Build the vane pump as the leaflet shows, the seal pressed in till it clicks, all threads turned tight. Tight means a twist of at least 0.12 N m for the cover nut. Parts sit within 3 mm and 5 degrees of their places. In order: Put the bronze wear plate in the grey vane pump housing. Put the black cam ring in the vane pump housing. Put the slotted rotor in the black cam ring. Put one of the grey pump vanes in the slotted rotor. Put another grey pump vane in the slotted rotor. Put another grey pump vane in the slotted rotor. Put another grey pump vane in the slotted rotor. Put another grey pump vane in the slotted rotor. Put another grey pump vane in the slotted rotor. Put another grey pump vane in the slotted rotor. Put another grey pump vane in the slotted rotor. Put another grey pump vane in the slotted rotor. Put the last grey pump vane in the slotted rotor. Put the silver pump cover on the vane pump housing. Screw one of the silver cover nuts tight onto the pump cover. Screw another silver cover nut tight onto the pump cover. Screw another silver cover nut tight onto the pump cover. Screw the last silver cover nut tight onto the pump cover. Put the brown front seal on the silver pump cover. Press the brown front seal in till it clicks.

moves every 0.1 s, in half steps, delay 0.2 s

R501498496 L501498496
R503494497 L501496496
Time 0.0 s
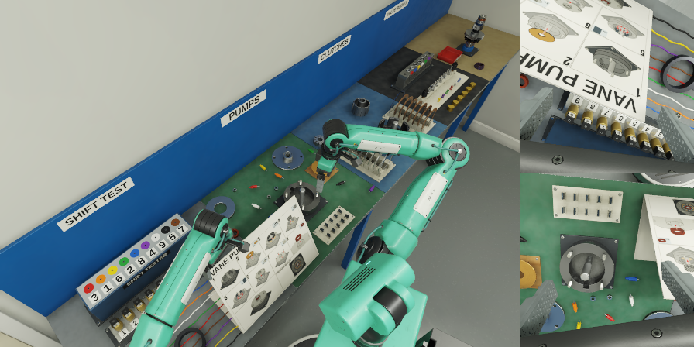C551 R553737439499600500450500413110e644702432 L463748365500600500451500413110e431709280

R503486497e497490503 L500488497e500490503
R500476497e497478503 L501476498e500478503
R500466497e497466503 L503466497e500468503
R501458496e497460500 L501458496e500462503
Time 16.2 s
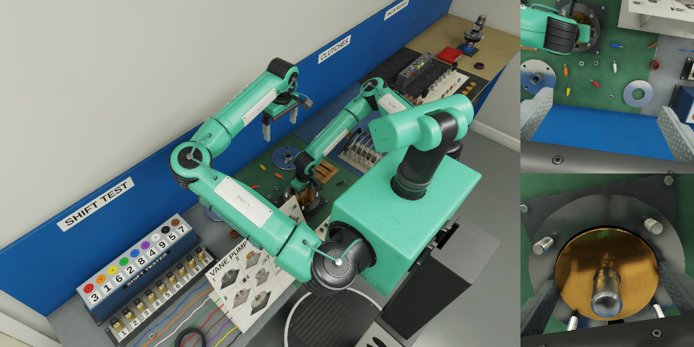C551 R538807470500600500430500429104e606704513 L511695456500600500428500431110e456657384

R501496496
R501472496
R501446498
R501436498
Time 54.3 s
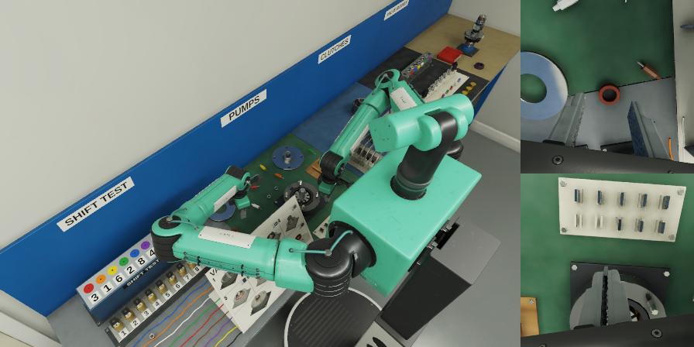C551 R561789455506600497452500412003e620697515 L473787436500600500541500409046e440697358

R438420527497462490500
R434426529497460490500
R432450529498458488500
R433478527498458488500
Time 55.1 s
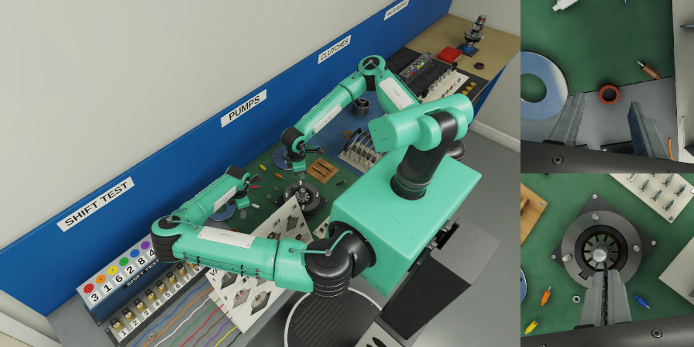C551 R535770467522598501506500400003e598680512 L473787436500600500541500409046e440697358

R490602503503492499500
R496596500500496500500
R500578500
R500556500
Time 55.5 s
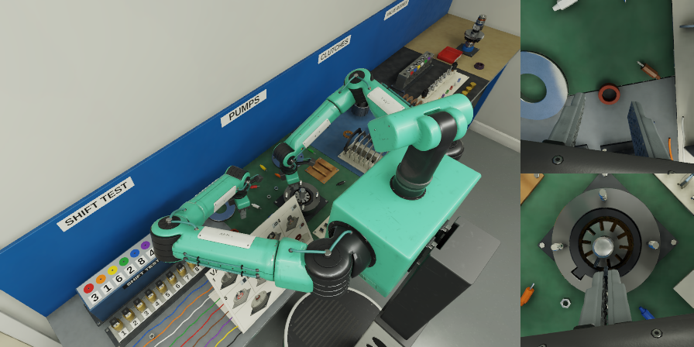C551 R531791469524597504515501401003e588691509 L473787436500600500541500409046e440697358

R503530499
R503510499
R503500499
hold
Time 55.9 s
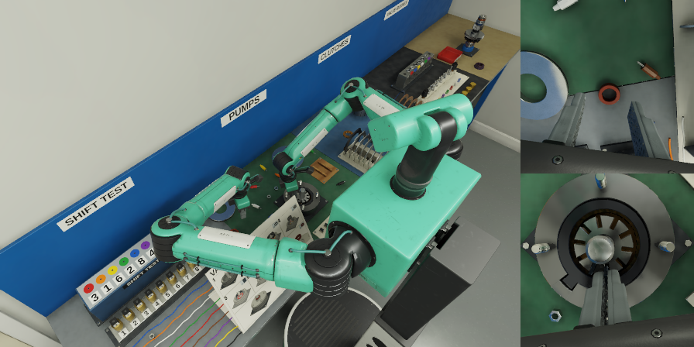C551 R531801469523597504516500401003e586699507 L473787436500600500541500409046e440697358

hold
R501502498
R501506498
R501508498
R498510499501498503500
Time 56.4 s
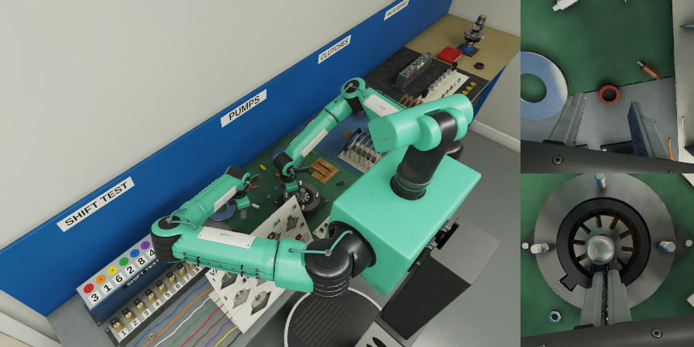C551 R531802469523597504516500401003e586700507 L473787436500600500541500409046e440697358

R501512498499498513500
R505512498497500524500
R509510499494500530500
R508508501495500528500
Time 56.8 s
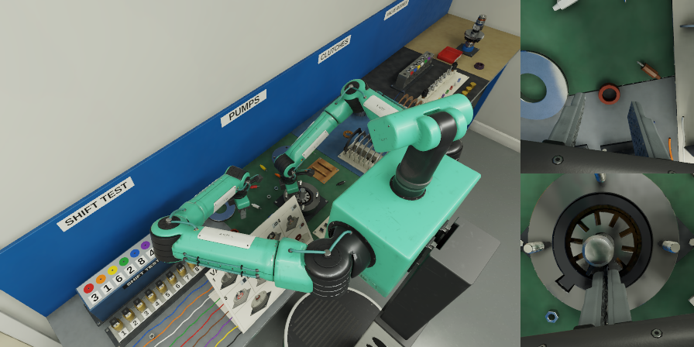C551 R530805469518598504517501401003e587701507 L473787436500600500541500409046e440697358

R506506500496500520500
R504504500498500510500
hold
hold
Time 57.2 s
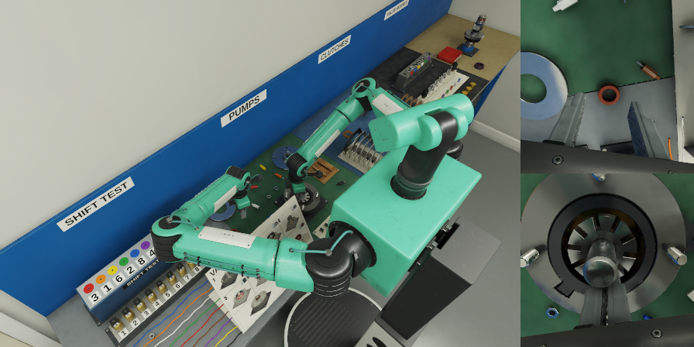C551 R532806469500600501516501401003e598702511 L473787436500600500541500409046e440697358

R503500499500500500500
hold
R503498499500500500513
hold
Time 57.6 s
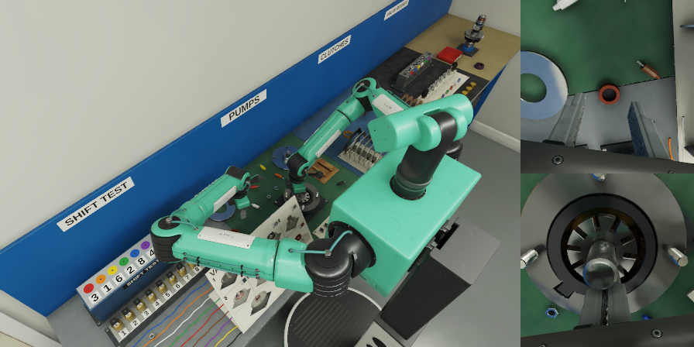C551 R532807469500600501517501401003e599703511 L473787436500600500541500409046e440697358

hold
hold
R501496498
R501476498
R503450497
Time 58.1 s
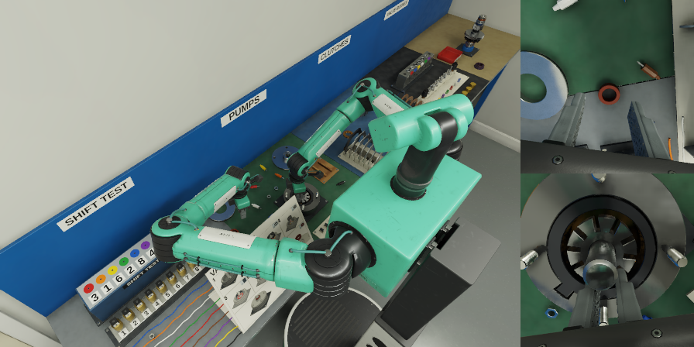C551 R532807469500600501517501401016e599703511 L473787436500600500541500409046e440697358

R503422497500502500500e511448511
R506406496
R512398492500508500500
R523406486500516500500
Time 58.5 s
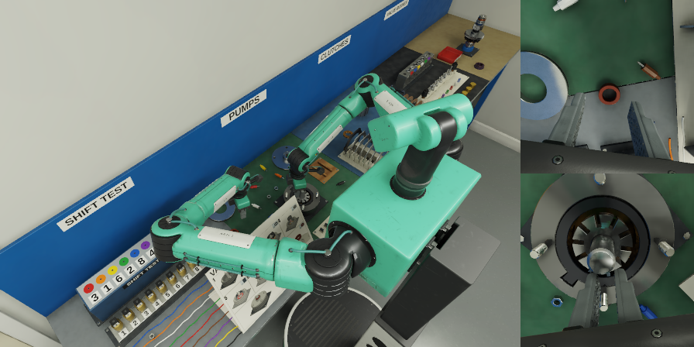C551 R532798469500600501516501401016e600697512 L473787436500600500541500409046e440697358

R536430476500524500500
R548462467501534498500
R560502458501544498500
R569536452500550500500
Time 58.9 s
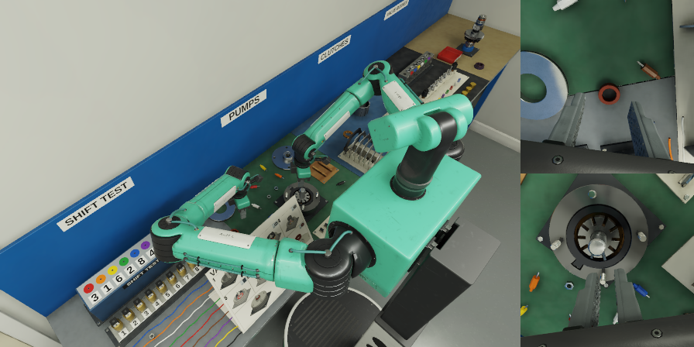C551 R536779466499600501506501400016e606686514 L473787436500600500541500409046e440697358

R571558453500550500500
R567568456500548500500
R563572456500546500500
R561574456499544502500
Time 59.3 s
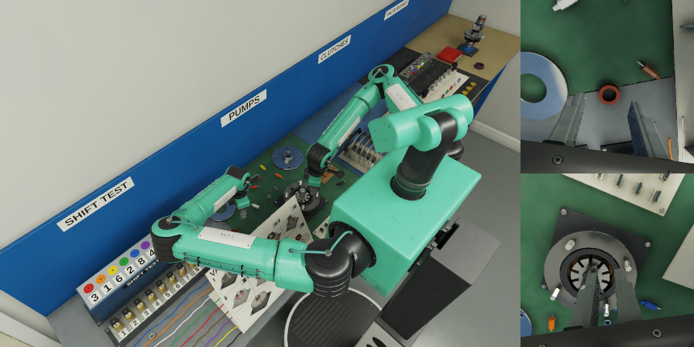C551 R549784457500600501472501404016e612693515 L473787436500600500541500409046e440697358

R560574458499542502500
R556572462500540500500e523566486
R542564470500532500500
R531554478500522500500
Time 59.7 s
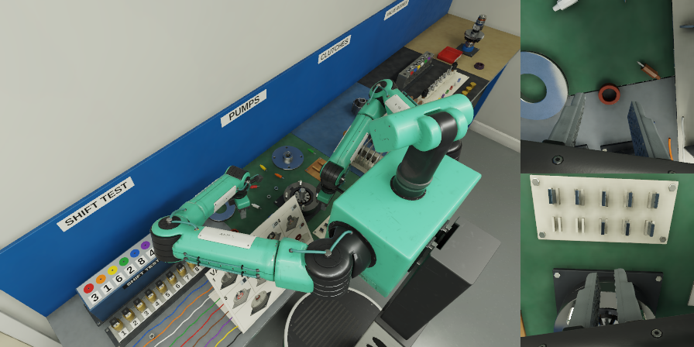C551 R562800449500600501443500418016e617708513 L473787436500600500541500409046e440697358

R516542487500512500500
R507532494
R501520498
R500508500
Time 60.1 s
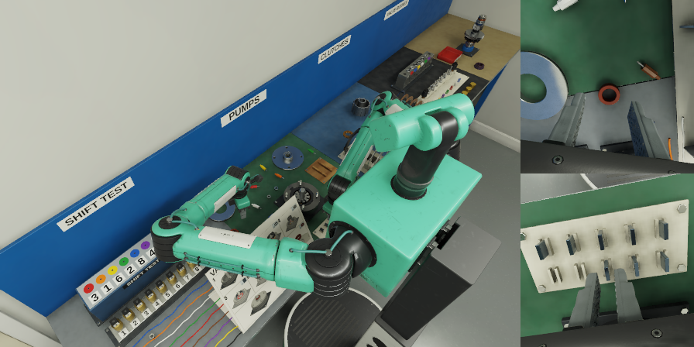C551 R569812444500600501430501429016e620718510 L473787436500600500541500409046e440697358

hold
R501500498
hold
hold
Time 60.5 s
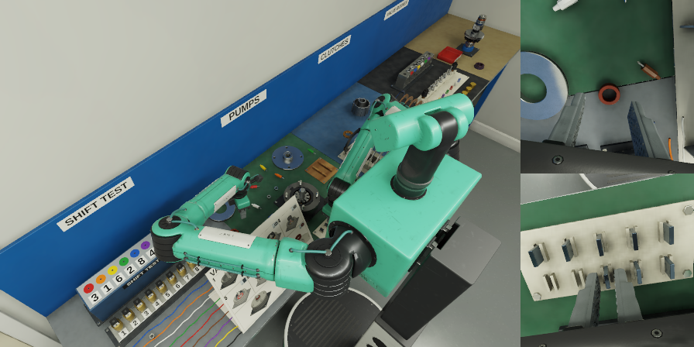C551 R569815444500600501430501429016e620720510 L473787436500600500541500409046e440697358

R501498498500500500484
hold
hold
hold
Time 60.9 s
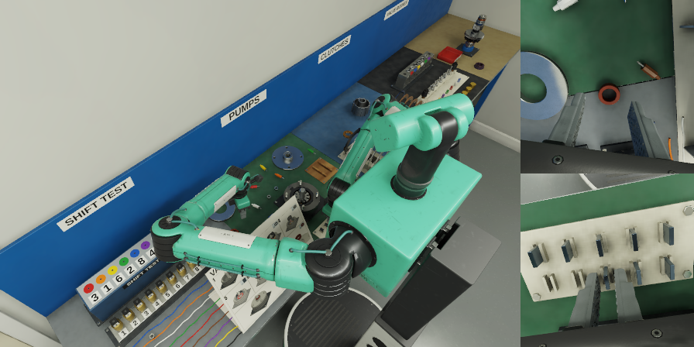C551 R569815444500600501430501429012e620720510 L473787436500600500541500409046e440697358

R503494499
R503474499
R500452500500502500500
R492430503500512500500
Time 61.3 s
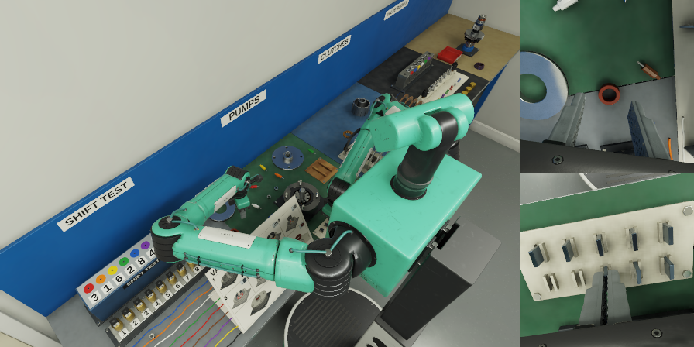C551 R569814444500600501430501429003e620720510 L473787436500600500541500409046e440697358

R484416508500522500500
R475406514500534500500
R469402518500540500500e499450513
R464400520500546500500e495446513
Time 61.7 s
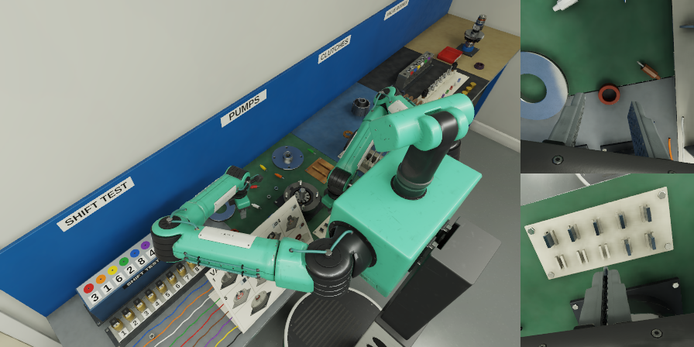C551 R566799446500600501422500437003e622714512 L473787436500600500541500409046e440697358

R464398520502548501500
R464398520502548501500
R464400520500548500500
R461400521500550500500
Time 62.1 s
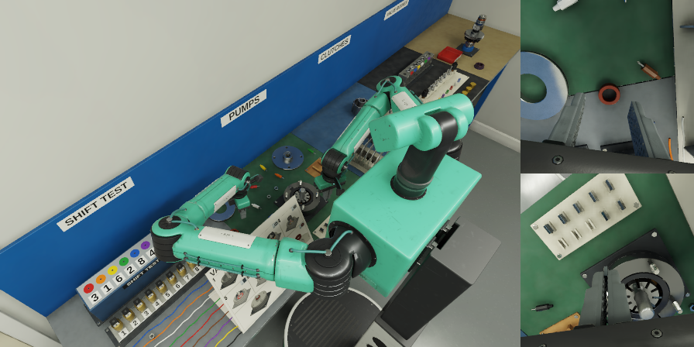C551 R559778450499600501406500466003e621703514 L473787436500600500541500409046e440697358

R461402523501550498500
R458402524500554500500e482450501
R455408525500558500500e480448501
R453428526500560500500
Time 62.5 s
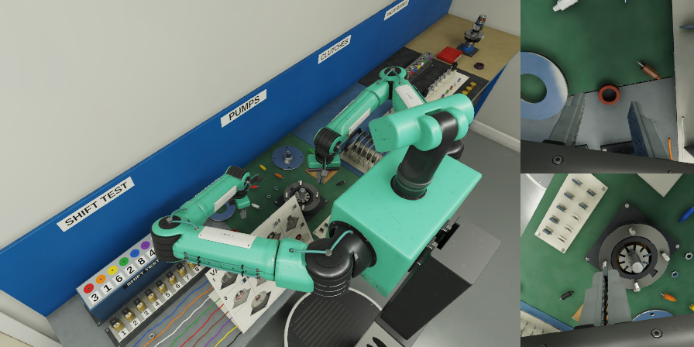C551 R550757455500600501400500502003e619694516 L473787436500600500541500409046e440697358

R453456526502562501500
R456504523502558501500
R461548521502548501500
R472582515500536500500
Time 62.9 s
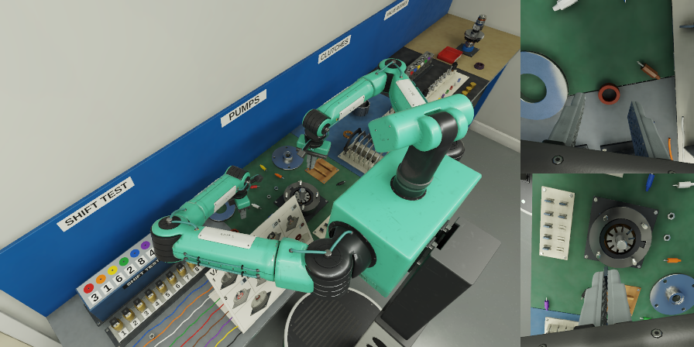C551 R540744460500600501411500545003e615685516 L473787436500600500541500409046e440697358

R483598510499526502500
R489606506501518503500e491552494
R492608503501512503500
R496608500499508502500
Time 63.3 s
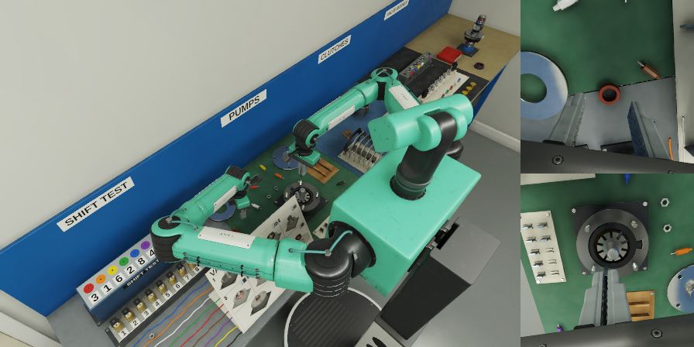C551 R535762464500600500424500565003e611694515 L473787436500600500541500409046e440697358

R496608500500506500500
R497604501
R498598499502502501500
R501578498
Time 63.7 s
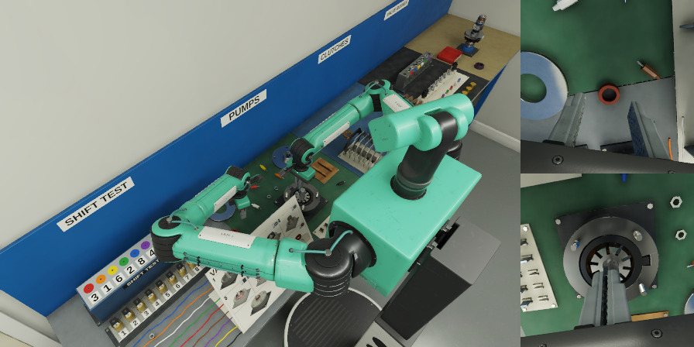C551 R533785465501600501428500570003e610706513 L473787436500600500541500409046e440697358

R503556499
R501530498499500502500
R501512498
hold
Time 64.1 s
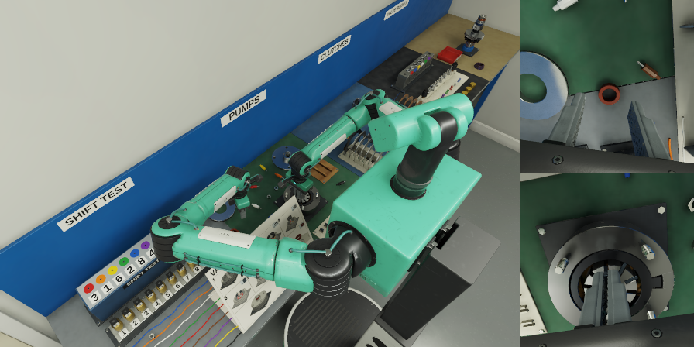C551 R533801465500600501429499570003e608715510 L473787436500600500541500409046e440697358

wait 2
R504500500
R505504498
R505508498
R503512499
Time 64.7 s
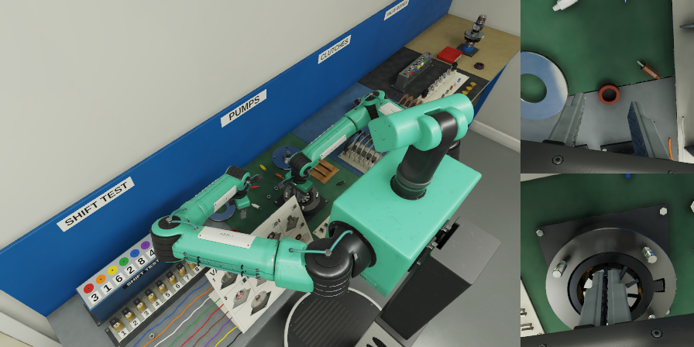C551 R533802465500600501429499570003e609716510 L473787436500600500541500409046e440697358

R503518499
R504520500
R504514500
R502506501
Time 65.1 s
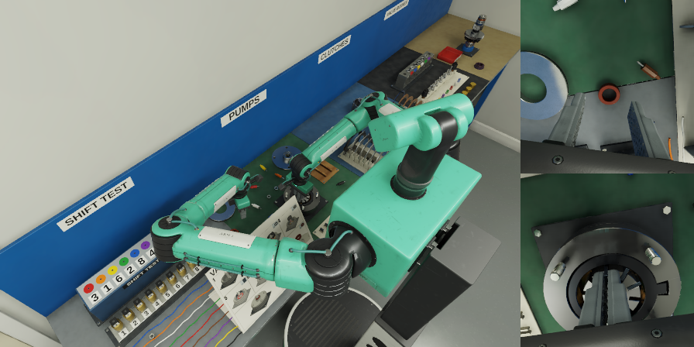C551 R534805465500600501429499570003e609717509 L473787436500600500541500409046e440697358

Re493494501
hold
R503498499
hold
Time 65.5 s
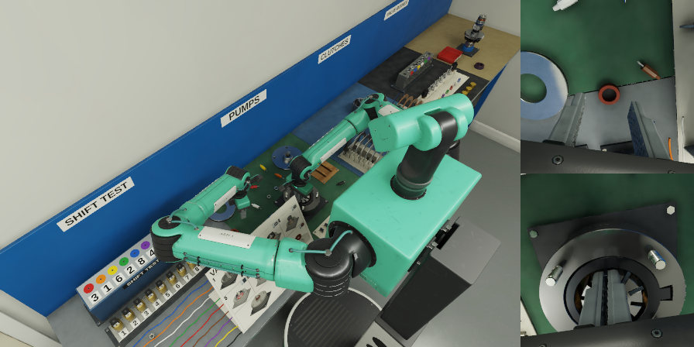C551 R534807465500600501429499570003e609718509 L473787436500600500541500409046e440697358

hold
hold
R503498499500500500513
hold
hold
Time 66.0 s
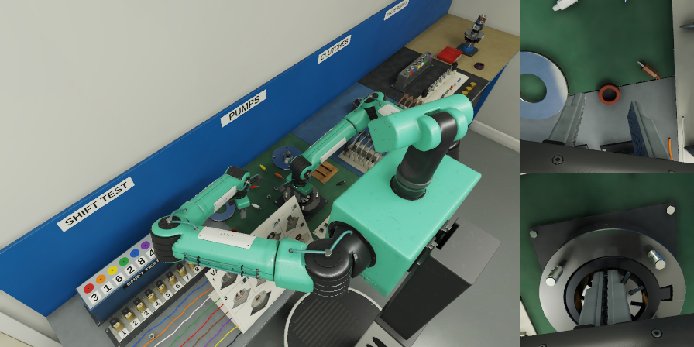C551 R534807465500600501429499570003e608718509 L473787436500600500541500409046e440697358

hold
R501484498
R501460498
R503432497500504500500
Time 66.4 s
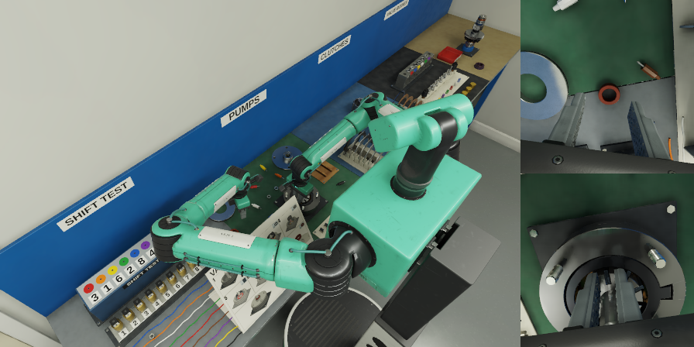C551 R534807465500600501429499570016e609717509 L473787436500600500541500409046e440697358

R507412494500508500500
R517412485500522500500
R527430476500538500500
R535460467500554500500
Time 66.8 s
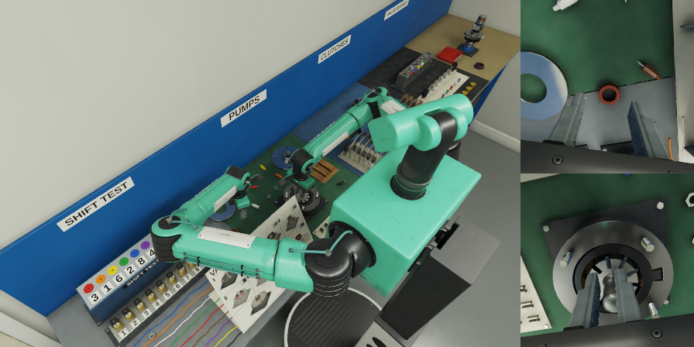C551 R535794465500600500431499572016e610712511 L473787436500600500541500409046e440697358

R542490461501564498500
R545514458501568498500e516530493
R545530458500568500500e519538490
R545540458500570500500e522546487
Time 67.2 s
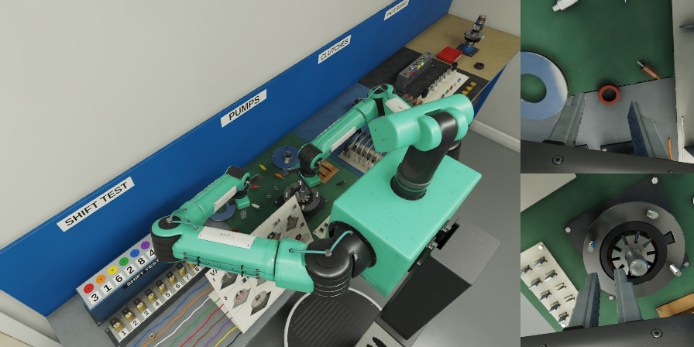C551 R541785459500600501460499592016e614711512 L473787436500600500541500409046e440697358

R547546459500570500500
R545548458500570500500
R545552458500570500500
R542552459500566500500
